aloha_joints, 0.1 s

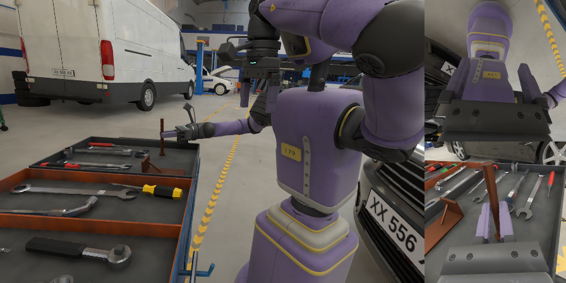R joints 138 137 -131 124 -13 1 -106, 357 -392 759, 100 -6 -2, -6 -100 0, 11. L joints 142 13 -76 97 130 -105 93, 286 -18 920, -4 0 -100, 0 -100 0, 68. Torso joints 106. Camera 608 306 970, -53 -80 -30, -84 53 7
[2.470, 0.236, -1.329, 1.687, 2.275, -1.831, 1.628, 1.00, 2.401, 2.393, -2.287, 2.167, -0.228, 0.012, -1.842, 0.16, 0.106]

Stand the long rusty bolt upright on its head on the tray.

[2.470, 0.235, -1.329, 1.687, 2.275, -1.831, 1.628, 1.00, 2.424, 2.402, -2.312, 2.154, -0.239, 0.021, -1.852, 0.00, 0.106]
